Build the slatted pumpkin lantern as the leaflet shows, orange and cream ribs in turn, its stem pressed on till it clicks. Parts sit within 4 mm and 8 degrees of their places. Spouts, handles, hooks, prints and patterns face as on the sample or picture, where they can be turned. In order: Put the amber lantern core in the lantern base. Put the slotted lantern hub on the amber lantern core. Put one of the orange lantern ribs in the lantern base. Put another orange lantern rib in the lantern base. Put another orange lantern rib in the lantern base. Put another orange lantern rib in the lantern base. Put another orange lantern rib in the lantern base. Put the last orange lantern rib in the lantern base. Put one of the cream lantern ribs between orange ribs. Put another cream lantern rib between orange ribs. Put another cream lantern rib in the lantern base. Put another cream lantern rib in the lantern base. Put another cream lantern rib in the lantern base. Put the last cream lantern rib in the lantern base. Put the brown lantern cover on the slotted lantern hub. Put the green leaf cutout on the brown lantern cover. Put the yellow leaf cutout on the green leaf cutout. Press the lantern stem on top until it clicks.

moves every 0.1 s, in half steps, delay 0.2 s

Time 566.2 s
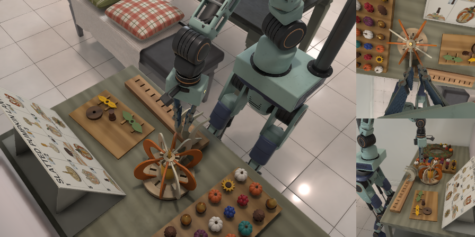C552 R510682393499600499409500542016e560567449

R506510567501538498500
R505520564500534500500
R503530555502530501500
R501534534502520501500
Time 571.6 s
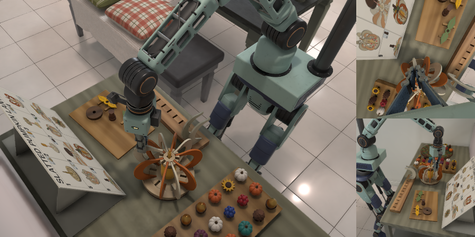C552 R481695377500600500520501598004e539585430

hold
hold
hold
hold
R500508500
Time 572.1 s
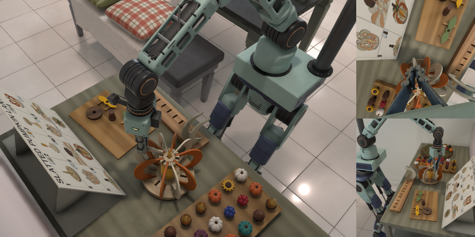C552 R481695377499600500520501598004e539585430

R500516500
R500520500
R500520500
R502516501
R500512500
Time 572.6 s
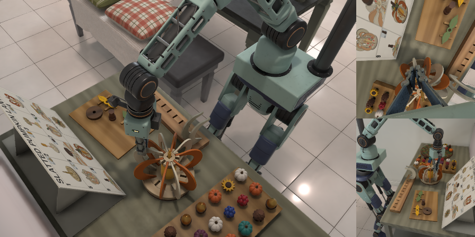C552 R481698377499600500520501598004e538586430

R500506500
hold
R500500500
hold
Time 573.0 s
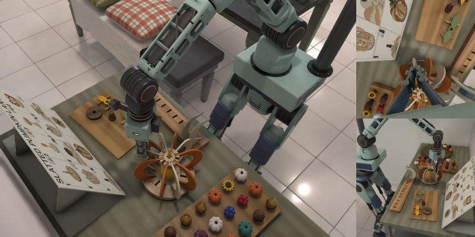C552 R481701377499600500520501598004e537587429

R500500500500500500510
hold
hold
hold
hold
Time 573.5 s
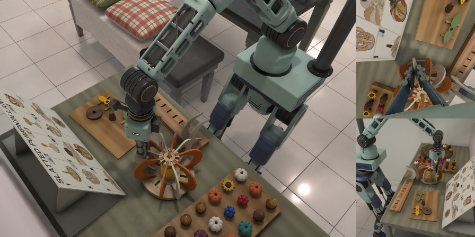C552 R481701377499600499520501598015e537587429

hold
hold
hold
hold
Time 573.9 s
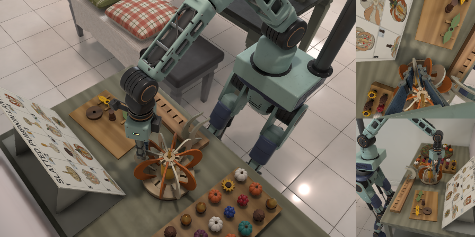C552 R481701377499600499520501598016e537587429

R500478500
R500454500
R502440501500498500500
R508442506500494500500
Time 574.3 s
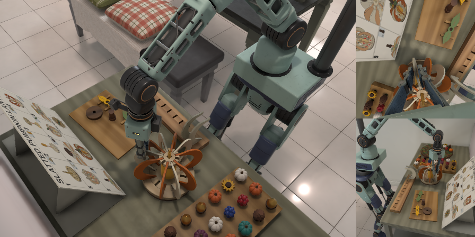C552 R481699377500600500520500598016e538586429

R521450517500484500500
R536462531501474498500
R544472539503468499500
R546482542502466501500e533466542
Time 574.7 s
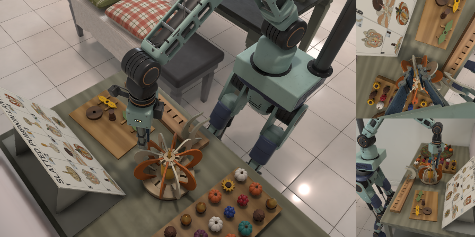C552 R483687379499600499514501599016e543581433

R549490541500464500500
R546494542501464498500
R548496539501464498500
R550498539501464498500
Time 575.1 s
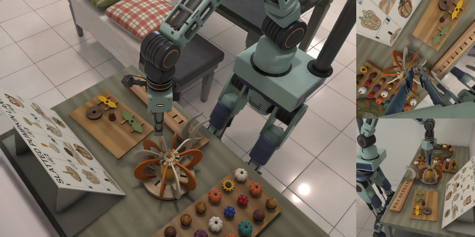C552 R493683388499600499489500599016e550573442

R549498541501464498500
R546500542500464500500
R546506542500464500500
R547512540501466498500
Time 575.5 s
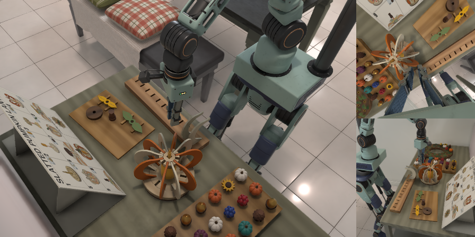C552 R504682397499600499462500592016e559567449

R542524533501470498500
R535534528501476498500
R520532518500486500500
R507526508500494500500
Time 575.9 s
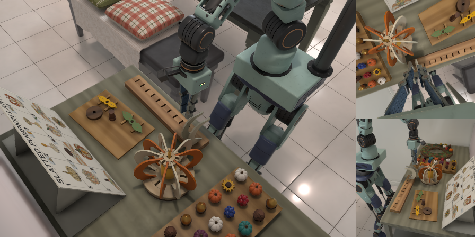C552 R514685405499600499439500579016e567564454

R502518501
R500512500
hold
hold
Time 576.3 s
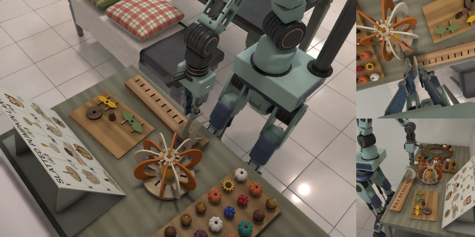C552 R517691408499600499434500575016e566564454

hold
R500514500
R499530502
R499538502
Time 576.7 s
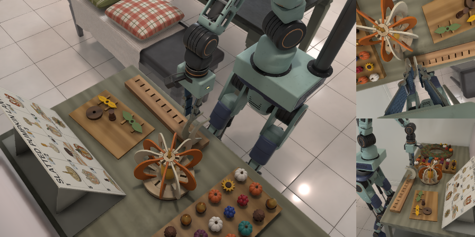C552 R516692408499600499434500575016e566564454

R498538499
R500530500
R502520501
hold
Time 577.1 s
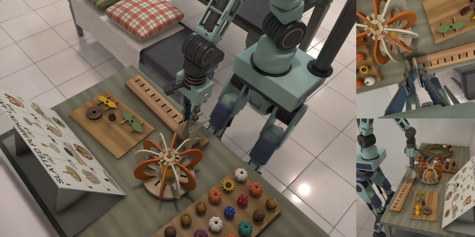C552 R516700408500600499434500575016e561566452

R500502500
hold
R498500499500500500484
hold
hold
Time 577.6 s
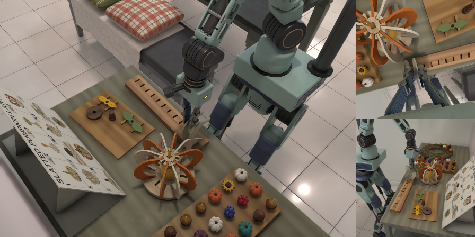C552 R516702408500600499434500575016e559567451

hold
hold
hold
hold
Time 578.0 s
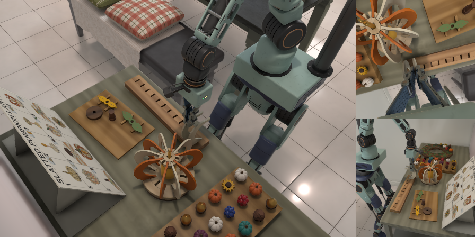C552 R516702408500600499434500575004e559567451

hold
R500476500
R501450498
R499420493
R492404485500498500500
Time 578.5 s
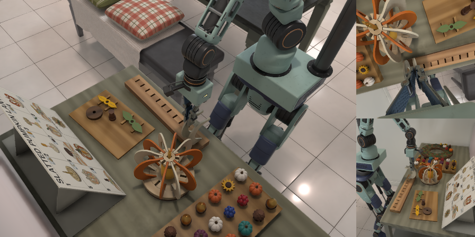C552 R516698408499600499434500575004e560567452

R481400471
R473406458501496498500
R466420442503496499500
R457430428500496500500
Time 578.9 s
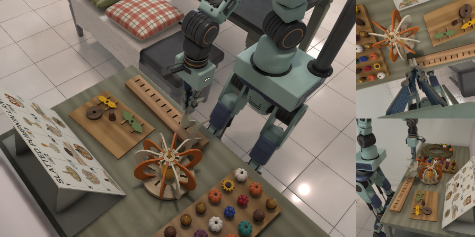C552 R514678403499600499433500574004e570563455

R452446419500494500500
R448458413500492500500
R446470410500494500500
R445480407499494502500
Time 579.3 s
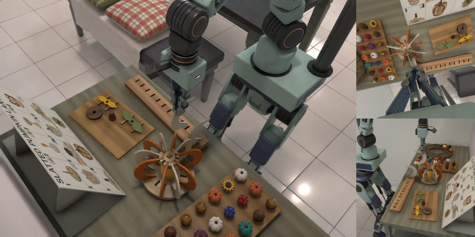C552 R505663388500600500430500571004e563566451

R446494405497494501500
R447512411497494501500e432562439
R455540427499494502500e442560446
R467568449499496502500
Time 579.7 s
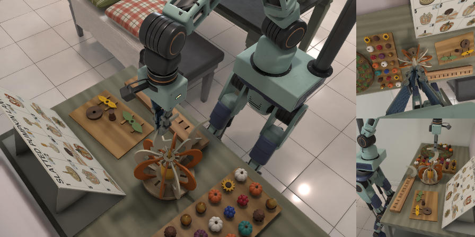C552 R493660367500600500427500568004e549575438

R483590470
R494604490
R500604500
R502594501
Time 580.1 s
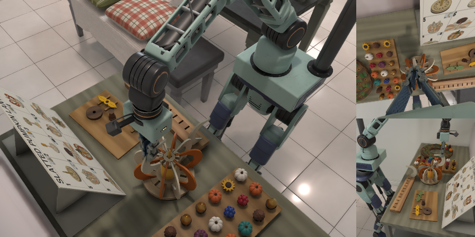C552 R487676358500600500425500566004e539587427

R502566501
R502542501
R500520500
R499510502
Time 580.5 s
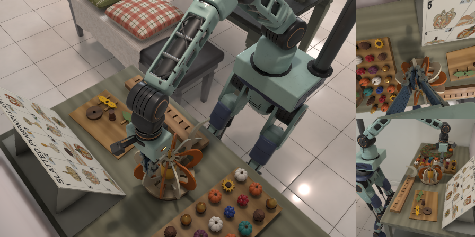C552 R488693358499600500425500566004e535591425

R499504502
hold
hold
R500508500
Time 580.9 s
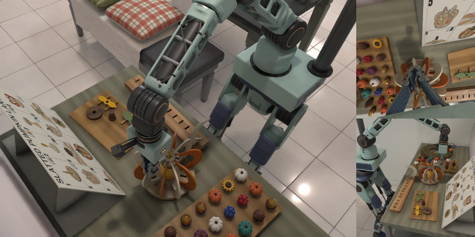C552 R487695358499600500425500566004e535592425

R500516500
R500520500
R500518500
R500516500
R500514500
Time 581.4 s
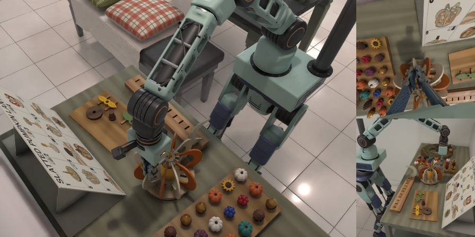C552 R487698358499600500425500566004e534593424

hold
hold
hold
R500500500500500500510
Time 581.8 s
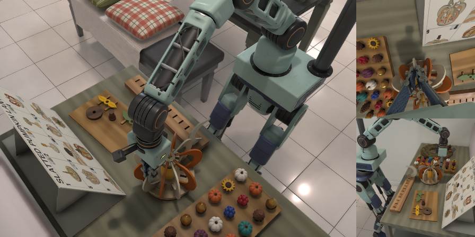C552 R487701358499600500425500566004e534594423

hold
hold
hold
hold
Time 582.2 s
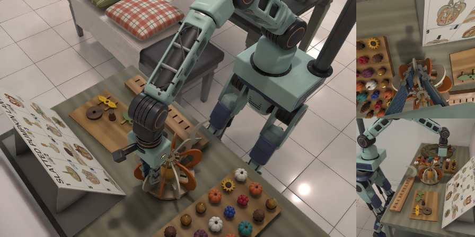C552 R487701358499600500425500566016e534594423

hold
hold
hold
hold
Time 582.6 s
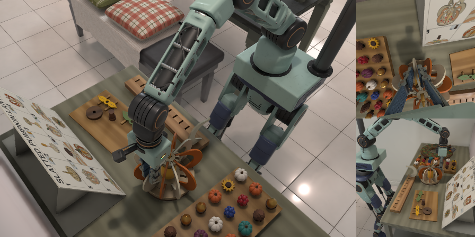C552 R487701358499600500425500566016e534594423

hold
hold
R500478500
R500454500
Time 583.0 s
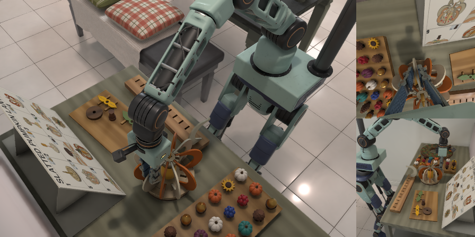C552 R487701358499600500425500566016e534594423

R505438504
R514436518
R533446542501504498500
R552460563500506500500
